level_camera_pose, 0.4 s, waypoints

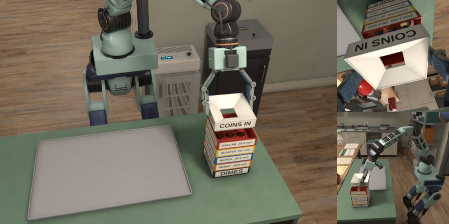R 182 641 783, 7 90 -44, 99 1 17, 119. Base. Camera 864, 0 64 77, 100 -1 0
R546660446507590456599501517119 B500500500

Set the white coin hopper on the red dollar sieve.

R549667444507589456599500517104
